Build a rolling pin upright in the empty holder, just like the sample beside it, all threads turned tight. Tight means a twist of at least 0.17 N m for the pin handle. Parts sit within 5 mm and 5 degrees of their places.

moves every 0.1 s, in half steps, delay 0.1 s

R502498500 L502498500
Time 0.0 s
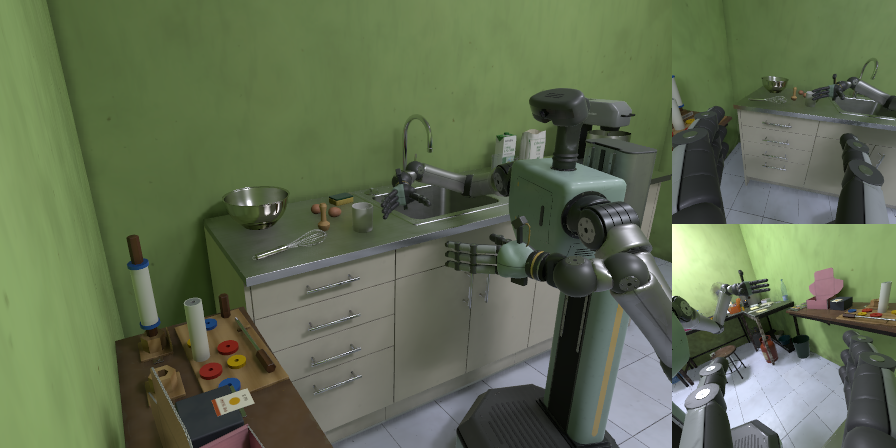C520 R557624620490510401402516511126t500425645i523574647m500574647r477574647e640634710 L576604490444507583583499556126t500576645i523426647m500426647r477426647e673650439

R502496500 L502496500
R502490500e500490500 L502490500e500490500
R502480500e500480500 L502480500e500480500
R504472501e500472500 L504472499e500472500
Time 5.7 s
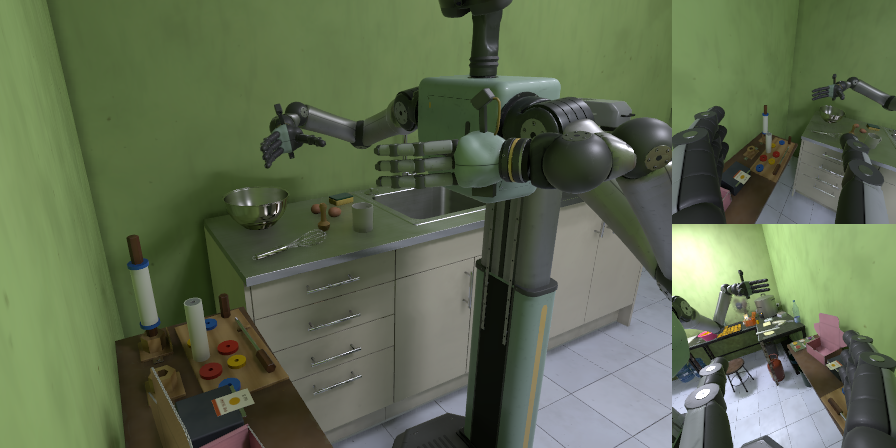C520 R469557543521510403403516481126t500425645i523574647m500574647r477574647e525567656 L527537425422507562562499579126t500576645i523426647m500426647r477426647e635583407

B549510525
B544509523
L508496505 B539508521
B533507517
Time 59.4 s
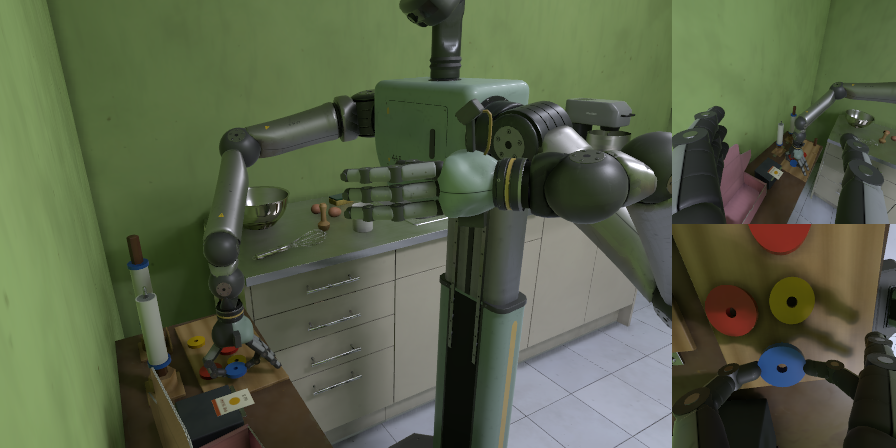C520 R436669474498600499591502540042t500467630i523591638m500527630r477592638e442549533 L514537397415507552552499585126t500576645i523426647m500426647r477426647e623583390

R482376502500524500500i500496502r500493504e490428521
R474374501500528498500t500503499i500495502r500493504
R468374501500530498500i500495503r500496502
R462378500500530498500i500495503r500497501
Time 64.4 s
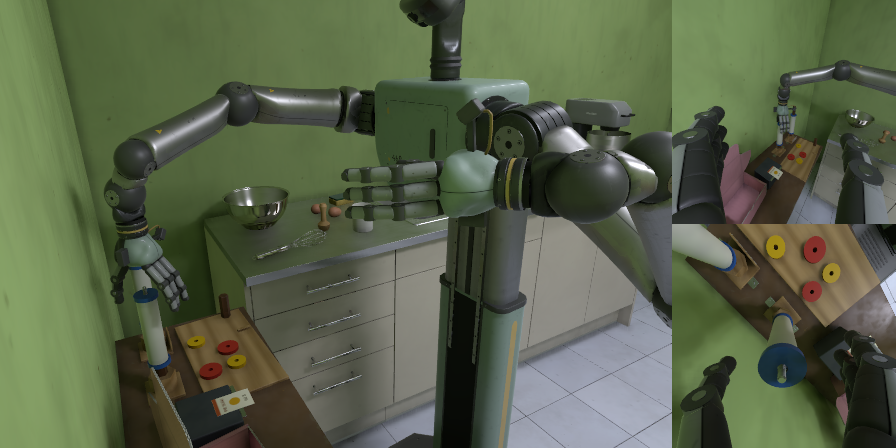C520 R395618470501600499598499483120t500430646i523574646m500568648r477574646e444524524 L514537397415507552552499585126t500576645i523426647m500426647r477426647e623583390

Rm500506499
Ri500498500m500501499r500499500
R505490511500502500500t500504500i500495501m500494500r500495501
R508478521500506500500t500507500i500492500m500490500r500492500
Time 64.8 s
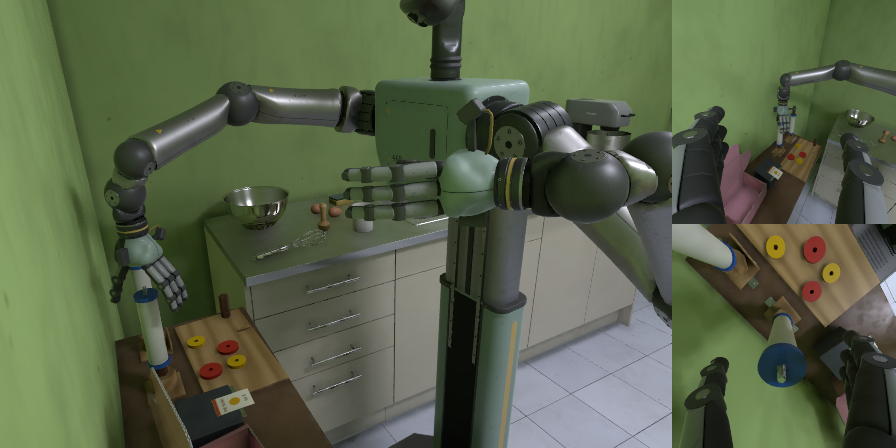C520 R395618470501600499598499482126t500425645i523573646m500572647r477573646e444524524 L514537397415507552552499585126t500576645i523426647m500426647r477426647e623583390

R515472546500512500500t500510500i500490500m500490500r500490500
R526476573500520500500t500510500i500489500m500490500r500489500
R534492596500528500500t500509499i500489500m500489500r500489500
R537510608500536498500t500507499i500489500m500489500r500489500
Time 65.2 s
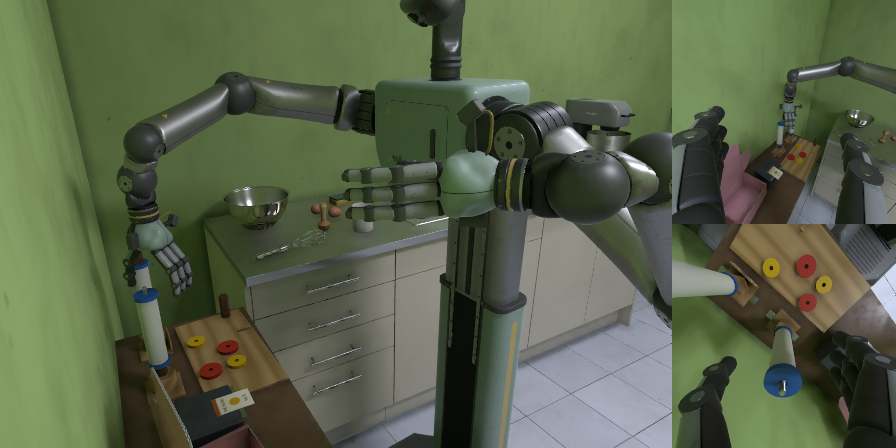C520 R399613481500600499596500471105t500436646i523561647m500559647r477561647e441519537 L514537397415507552552499585126t500576645i523426647m500426647r477426647e623583390

R534528612500544498500t500506499i500489500m500489500r500489500
R529542604500546498500t500507500i500489500m500489500r500489500
R528554599500546498500t500508500i500488500m500488500r500489500e505528589
R528562599500548498500t500509500i500488500m500488500r500489500
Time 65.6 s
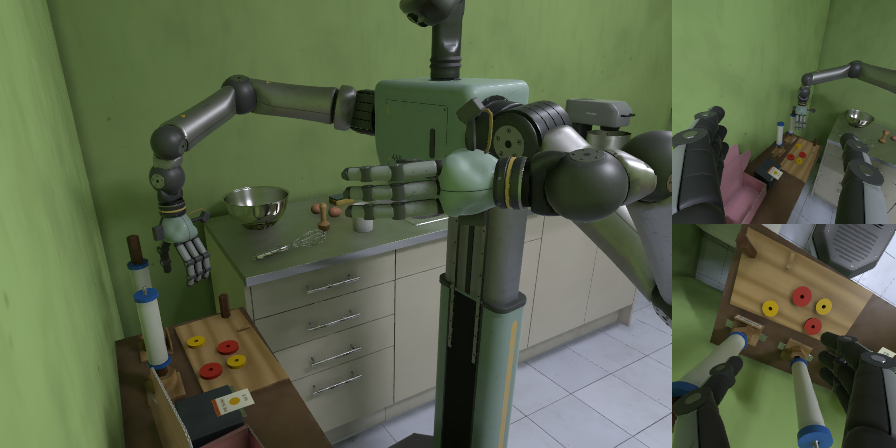C520 R406620504500600499581500442085t500443645i523548647m500546647r477548647e439522563 L514537397415507552552499585126t500576645i523426647m500426647r477426647e623583390

R526564597500548500500t500510500i500488500m500488500r500489500
R524566597500548500500t500510500i500488500m500489500r500488500
R522566597500544500500t500510500i500488500m500489500r500488500
R522566595500540500500t500510500i500495500m500495500r500489500
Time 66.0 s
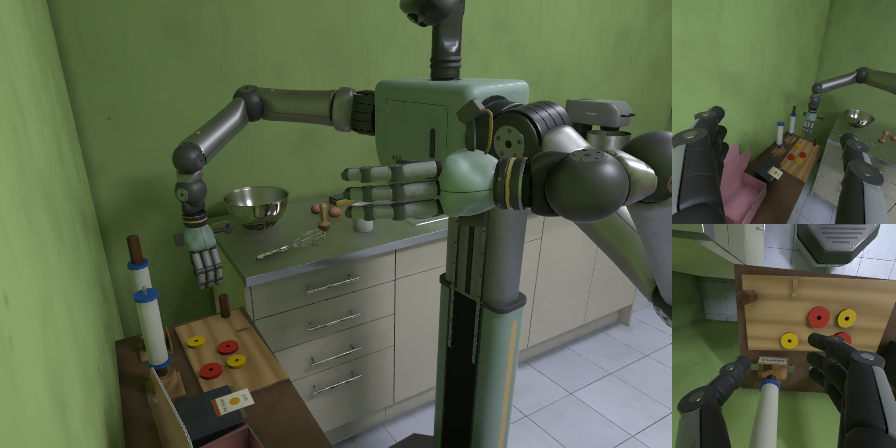C520 R411635525500600500555500417061t500453645i523534647m500532647r477535647e443529582 L514537397415507552552499585126t500576645i523426647m500426647r477426647e623583390

R521564587500532500500t500510500i500495500m500495500r500495500
R518560576500526500500t500511500i500496500r500496500
R514548556500518500500t500511500e511512525
R509532533500508500500t500504499i500497499m500497499r500496499e507506511
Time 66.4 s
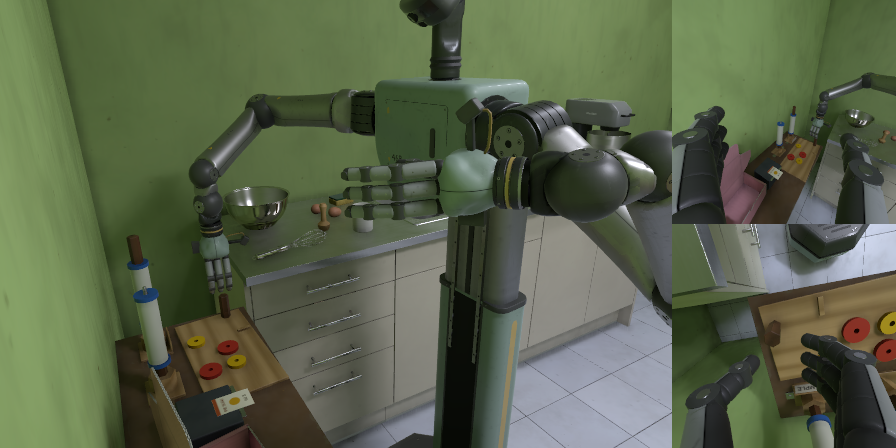C520 R414648543500600500535500406045t500464645i523527647m500527647r477527647e448537596 L514537397415507552552499585126t500576645i523426647m500426647r477426647e623583390

R504518517500502500500i500499500m500499500r500499500
Rt500503500
Rt500504500i500499500m500499500r500499500
Rt500513497i500494498m500494498r500494498
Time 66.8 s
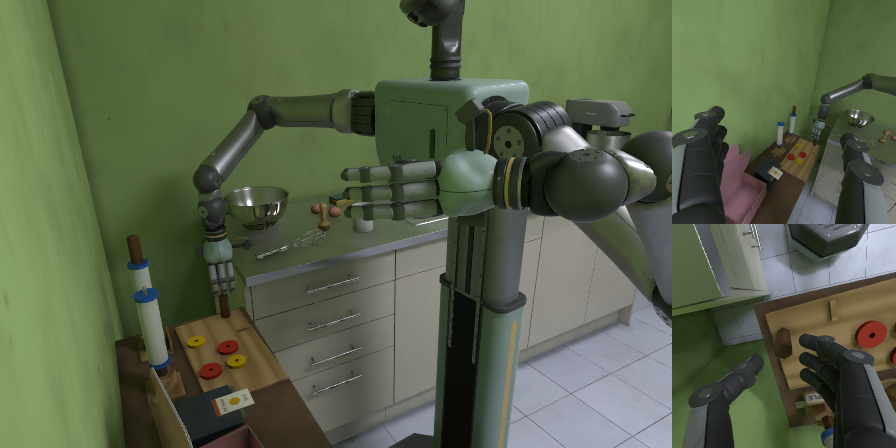C520 R415652546500600500533500405039t500468645i523526647m500525647r477526647e449538597 L514537397415507552552499585126t500576645i523426647m500426647r477426647e623583390

Rt500501500i500501500m500501500r500501500
Rt500501500i500502500r500502500
Ri500503501
R502498498
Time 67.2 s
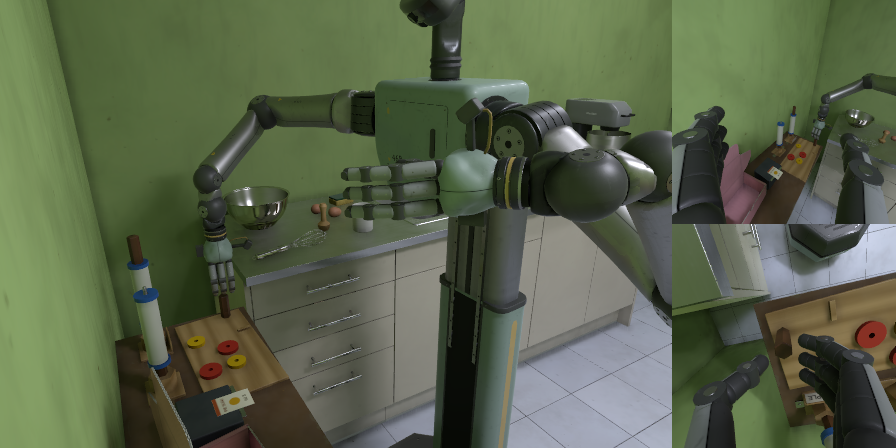C520 R415652546500600500533500406034t500473644i523525646m500525646r477525646e449538597 L514537397415507552552499585126t500576645i523426647m500426647r477426647e623583390

hold
R502498500
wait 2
R500512502
R500526504500498500500
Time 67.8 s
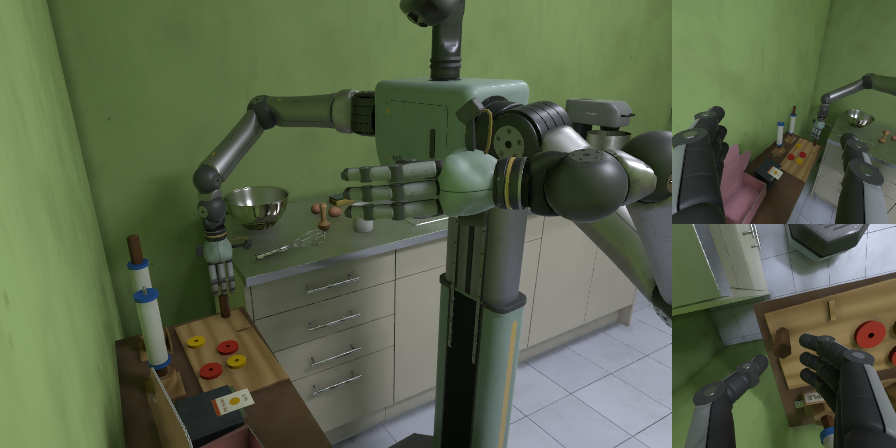C520 R415652546500600500533500406035t500473644i523526647m500526647r477526646e449538597 L514537397415507552552499585126t500576645i523426647m500426647r477426647e623583390

R500538504500496500500
R500542502
R500538502e495524487
R502528502e500524496
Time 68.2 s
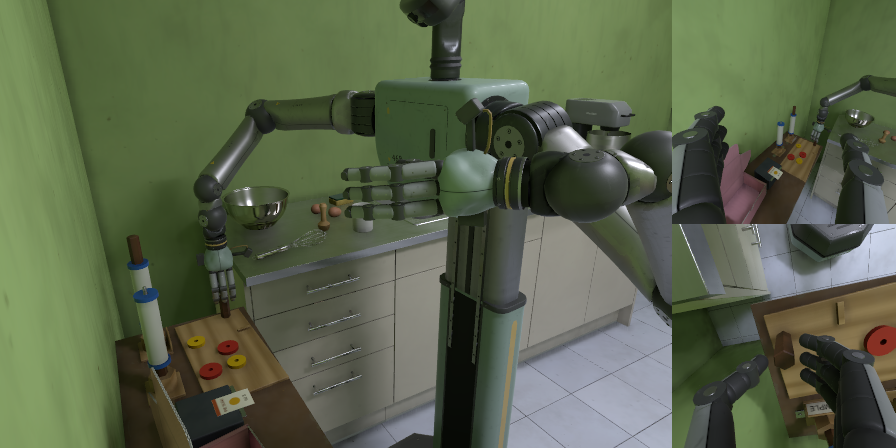C520 R414660547500600500535500406035t500473644i523526647m500526647r477526646e448541595 L514537397415507552552499585126t500576645i523426647m500426647r477426647e623583390

R502514502
hold
hold
hold
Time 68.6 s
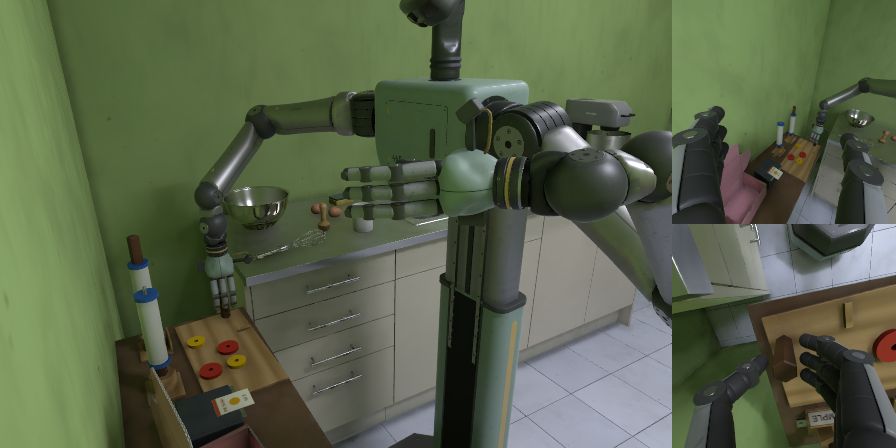C520 R414664547500600500535500406035t500473644i523526647m500526647r477526646e448544594 L514537397415507552552499585126t500576645i523426647m500426647r477426647e623583390

Rt500501500i500498500m500498500r500499500
Rt500504500i500495500m500495500r500495500
Rt500508500i500492500m500491500r500492500
Rt500510500i500490500m500490500r500489500
Rt500502500i500499500m500499500r500499500
Rt500505499i500498499m500498499r500498499
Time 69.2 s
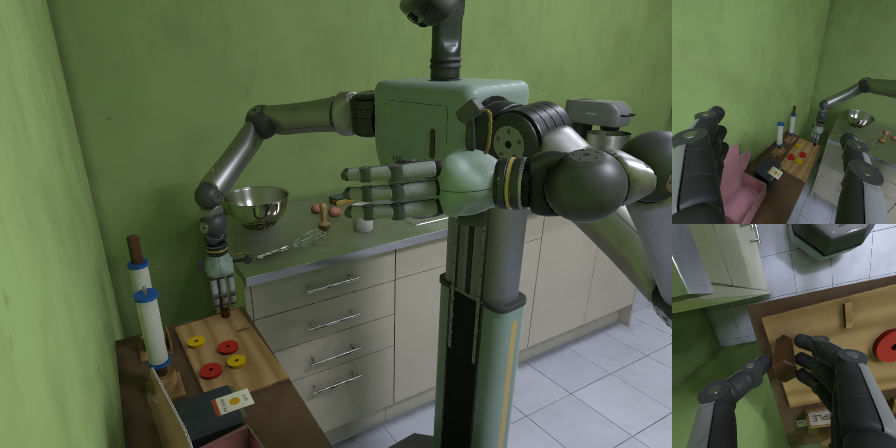C520 R414664547500600500535500406023t500478645i523519647m500519647r477519646e448544594 L514537397415507552552499585126t500576645i523426647m500426647r477426647e623583390

Rt500507498i500497499m500495498r500498499
Rt500508497i500496499
Rt500508497i500496499m500493498r500496499
Rt500507498i500497499m500492498
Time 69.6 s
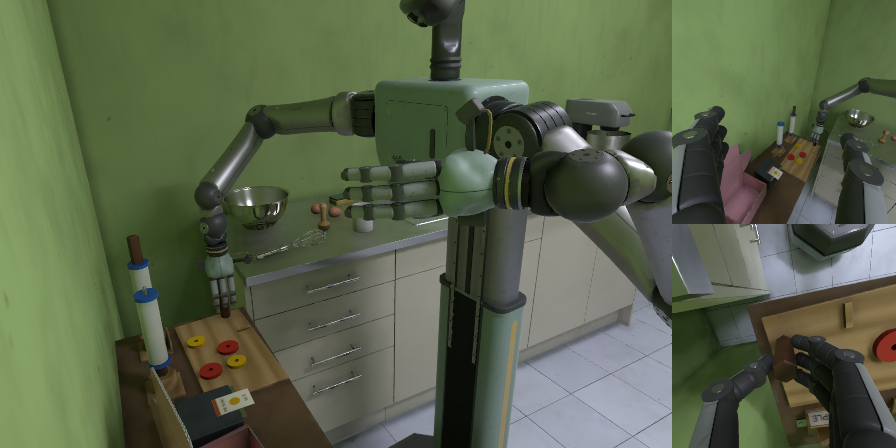C520 R414664547500600500535500406020t500482644i523516646m500519647r477516646e448544594 L514537397415507552552499585126t500576645i523426647m500426647r477426647e623583390

hold
hold
R500480498500492500500i500499500m500490497r500499500
R499458492500484500500i500499500
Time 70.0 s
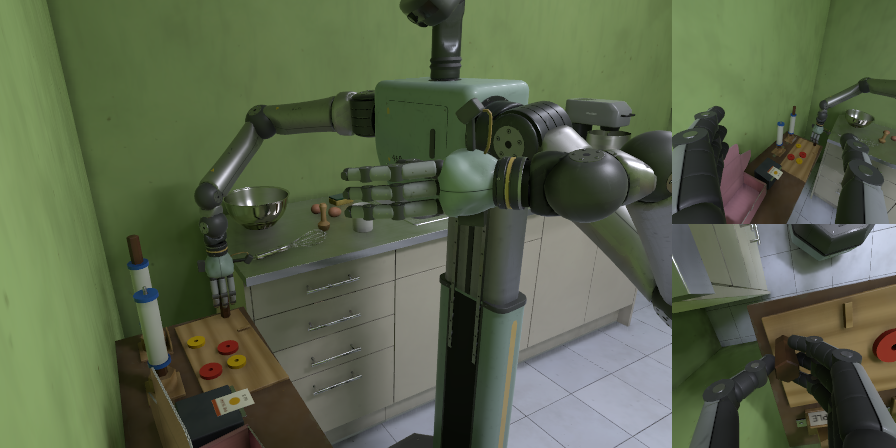C520 R414664547500600500535500406019t500483644i523513645m500520647r477514645e448544594 L514537397415507552552499585126t500576645i523426647m500426647r477426647e623583390

R496432477500470500500
R494414463500456500500
R489402449500442500500
R486398440500430500500
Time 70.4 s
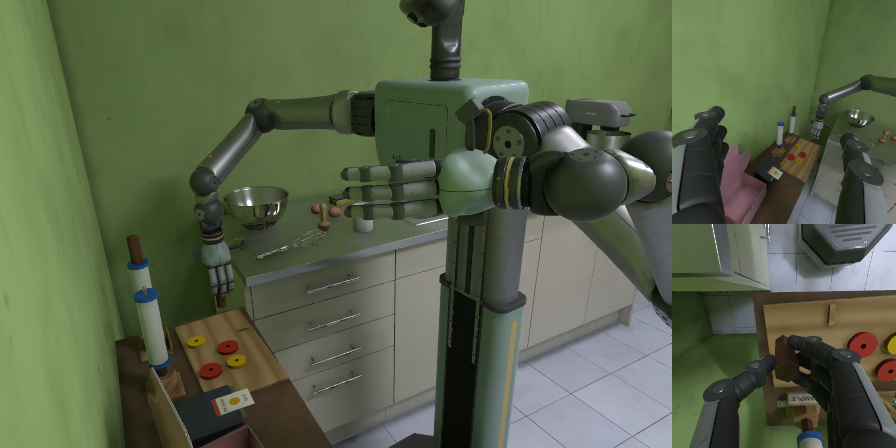C520 R413650542500600500554500416019t500483644i523512645m500520647r477513645e448539595 L514537397415507552552499585126t500576645i523426647m500426647r477426647e623583390

R486402438502424502500e482448460
R486410440502424502500e483446454
R488416442500424500500
R488416444500422500500
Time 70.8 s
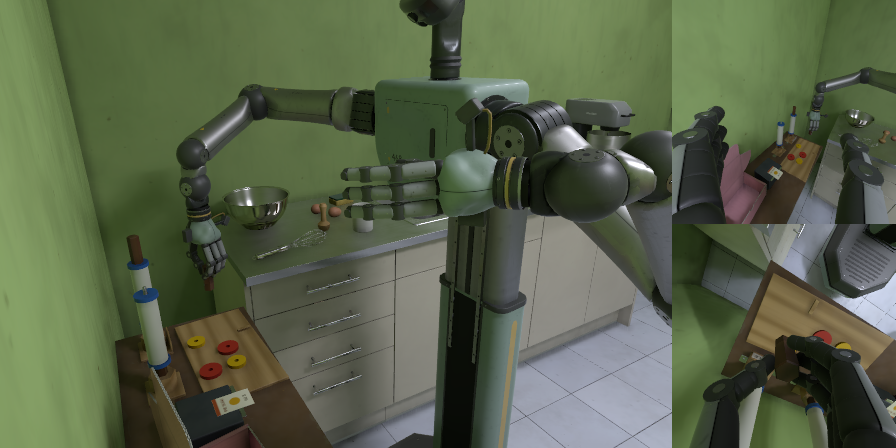C520 R410629528499600500590501457019t500483644i523512645m500520647r477513645e445528587 L514537397415507552552499585126t500576645i523426647m500426647r477426647e623583390

R486418446500422500500
R484420442502422500500
R482424438502422502500
R483428434500422500500e500440428
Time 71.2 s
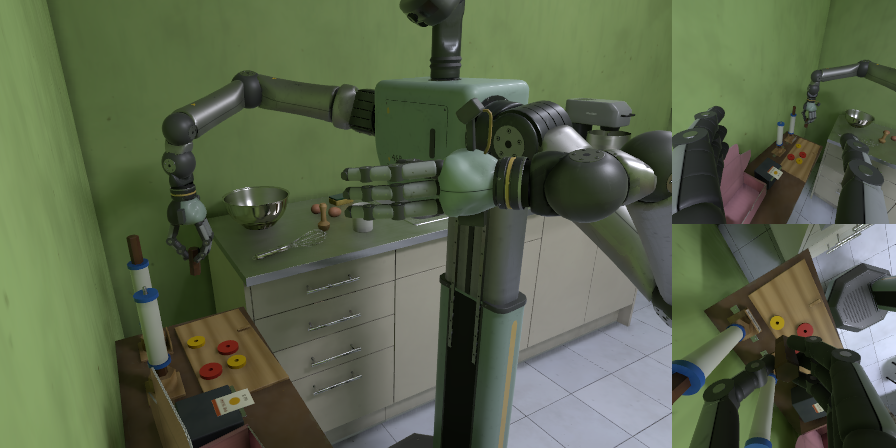C520 R407612516500600500599500514019t500483644i523512645m500520647r477513645e443519577 L514537397415507552552499585126t500576645i523426647m500426647r477426647e623583390

R481436428500424500500e505432412
R475440415500422502500
R472456403500424502500
R471470394500426500500
